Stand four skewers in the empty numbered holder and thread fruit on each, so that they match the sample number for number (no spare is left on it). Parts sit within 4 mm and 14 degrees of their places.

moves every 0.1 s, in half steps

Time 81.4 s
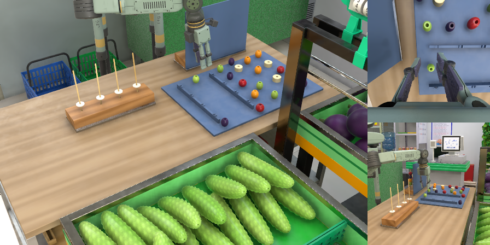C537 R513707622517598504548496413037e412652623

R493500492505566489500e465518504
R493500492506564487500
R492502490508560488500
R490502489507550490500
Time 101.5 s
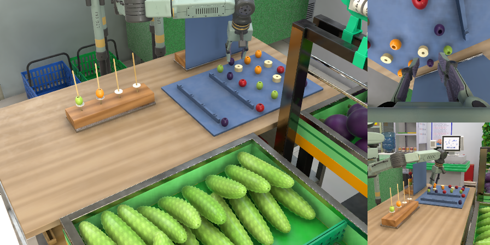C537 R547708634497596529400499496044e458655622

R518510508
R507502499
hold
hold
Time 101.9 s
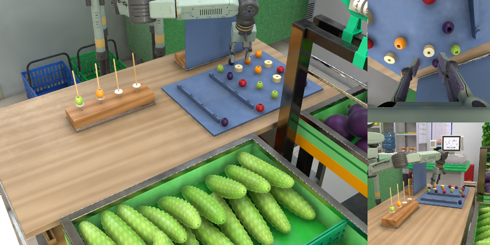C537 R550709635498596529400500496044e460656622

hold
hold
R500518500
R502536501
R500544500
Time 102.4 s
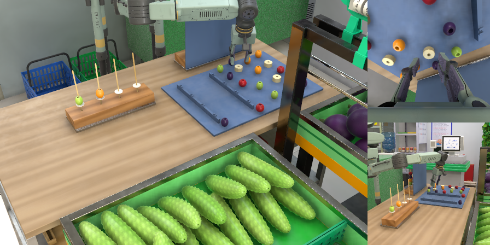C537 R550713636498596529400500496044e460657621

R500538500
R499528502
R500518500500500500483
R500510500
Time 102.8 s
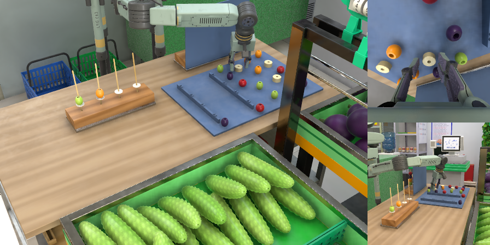C537 R550719636498596529400500496043e460660620

R500508500
R500506500
hold
hold
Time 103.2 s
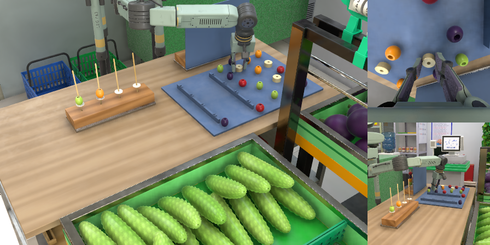C537 R550720636499596529400500496030e460661620

R500478500500500500496
R497448497
R479412488498506499500
R456396475497514501500
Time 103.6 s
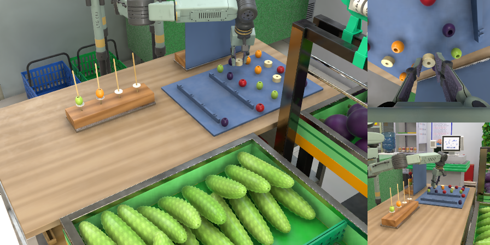C537 R548710635499596529400500497030e458656621

R428406460494530504500e427448501
R407432448492544507500e406472494
R402452446491556509500e399484495
R403458447492564507500e399490500
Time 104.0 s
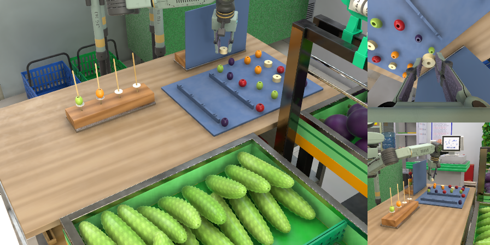C537 R530694625504597523404497527030e439648621

R405460448490566507500e399484509
R406462446491566505500e404490513
R406462446492568503500e407496516
R404464445493568501500e407490525
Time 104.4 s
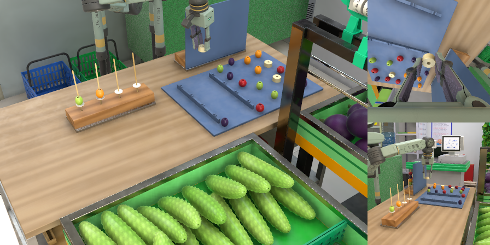C537 R513686615509599514424498565030e418646624

R405466448494566499500
R407468448495566497500
R408470447498566495500e417484546
R404470445499568493500e423510533
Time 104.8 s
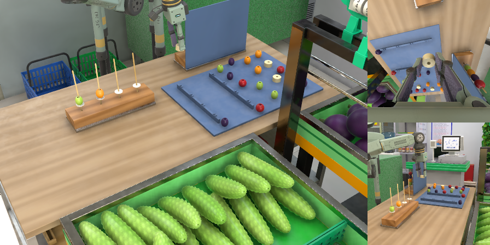C537 R490678603516599503470502595030e399642633

R404474445499566493500e425516534
R406478446500564491500e432504543
R402478446501564489500e435498550
R394478443501562487500e437500550
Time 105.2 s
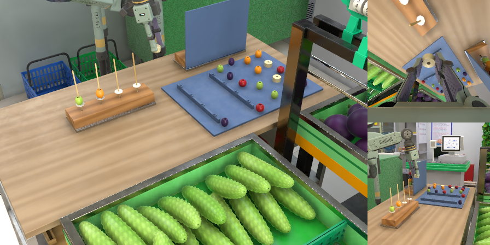C537 R469673591523597493518503598030e384643642

R388482437501552489500e447504544
R390486438502536492500e458510534
R405492448500520496500e473512521
R430496461500508500500
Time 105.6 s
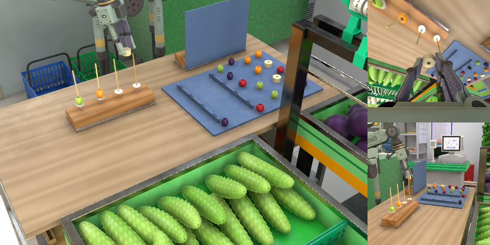C537 R446670579527596487546499589029e375645649

R462500478
R483500490
hold
hold
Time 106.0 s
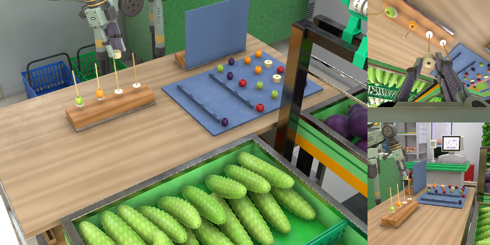C537 R441670576526596487546500589029e374646650

hold
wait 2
R494500504
R486502507
R486506507
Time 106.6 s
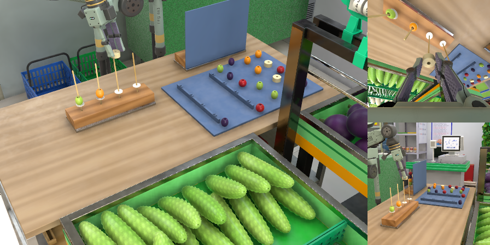C537 R440670577526596487546500589029e373646651

R491512505
R497522501
R500534500
R500556500
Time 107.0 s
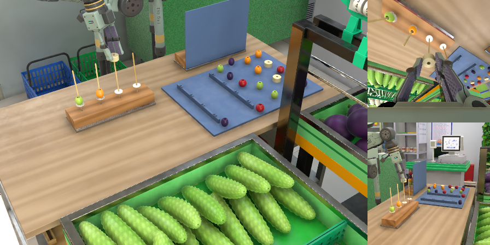C537 R439674577526596487546500589029e371648652

R499578502
R502588501
R502590501e479548502
R502586501e482548501
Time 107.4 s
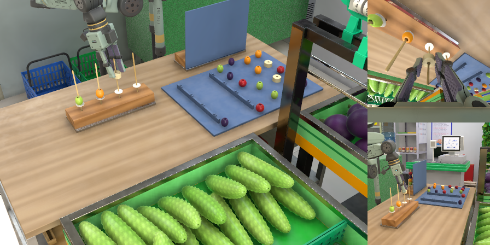C537 R439690578526596487546500589029e367657652

R501582503
R501556503
R500524500498500499514
R498504499
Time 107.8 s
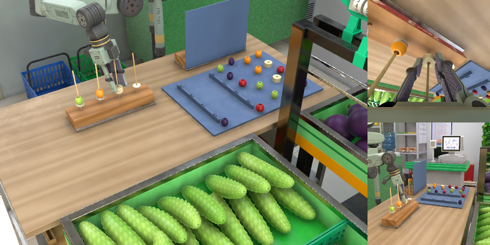C537 R439704578526596486546500589030e365663653

R498500499500500500500
R500500500
hold
hold
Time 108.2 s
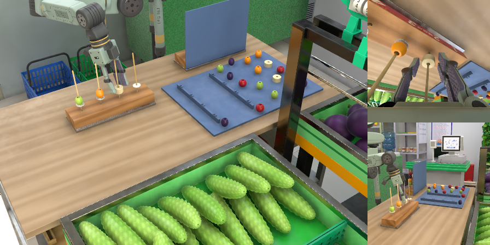C537 R439704578526596486546500589044e364663653

hold
hold
R500472500
R500440500
R500402500
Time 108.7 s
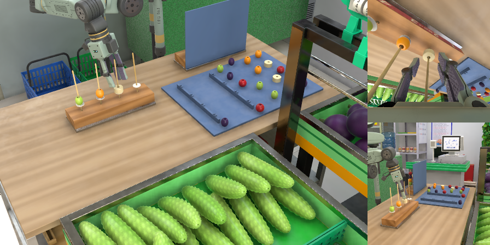C537 R439696578526596486546500589044e365660653

R502378501
R513372506e533440491
R532382512499498502497e540442485
R563424527498492508500
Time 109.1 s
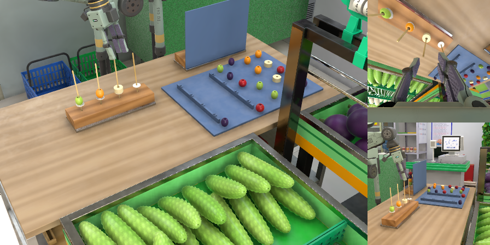C537 R442673579526596486546500589042e372647651

R595468542498484514500
R613512550495474520500
R620536555495466524500
R616550553496464527500e578480450
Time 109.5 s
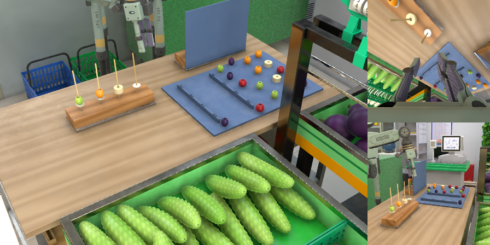C537 R467673590512598487525509596041e384639645

R616554553497464530500e591506432
R613554550498464528500e602514430
R617558552501462527500e615504441
R613556552503464528500e625498454
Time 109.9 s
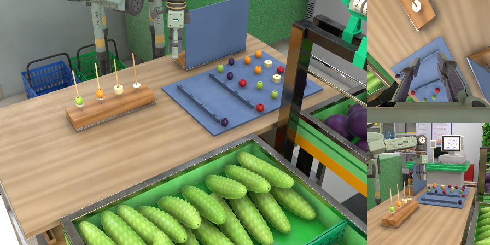C537 R492686601494599488496512599041e406639631

R614556553503464528500
R613558552505464527500
R614560553508464526500
R613560552506470520500
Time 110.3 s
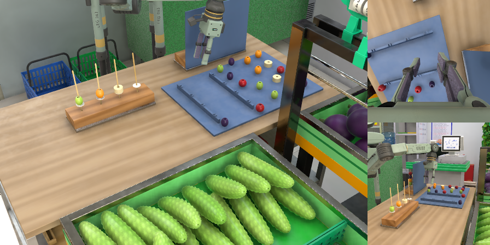C537 R516698612477597489469503595041e436641624

R611558551504478515500
R591548542503488508500
R571538533
R541522517
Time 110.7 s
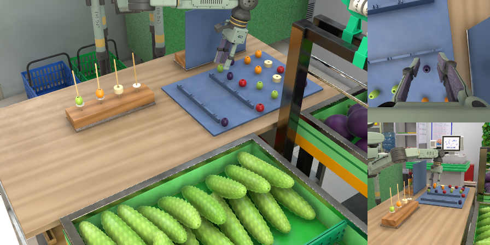C537 R534708620472595489461499592041e460647625

R517508506
R506502501
hold
R500500500
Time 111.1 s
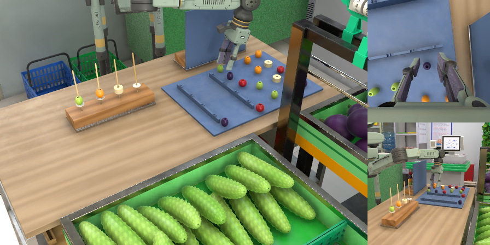C537 R536708620472595489462500592041e462648625

hold
hold
hold
B504498503
B516495512
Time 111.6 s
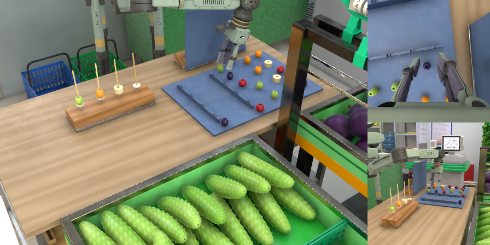C537 R536708620473596489462500592041e462648625

B531491523
B544488531
B549487535
B546488533
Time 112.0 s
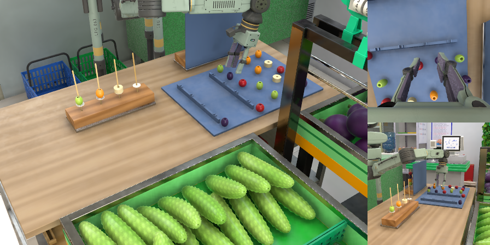C537 R545708613474596487454500589041e471648611

B535491525
B519495514
R499498502
hold
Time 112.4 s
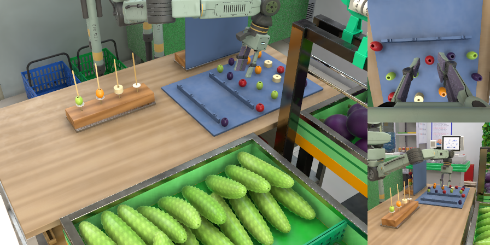C537 R551708608474596485450500586041e478648603

hold
hold
hold
hold
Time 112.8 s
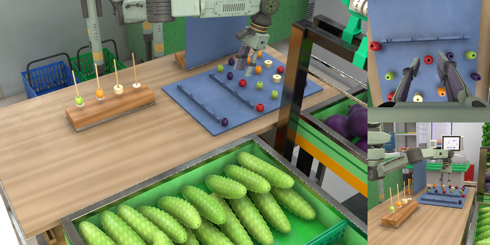C537 R551708609474596485450500586041e477648604

R502520501
R503540499
R503548499
R500540500
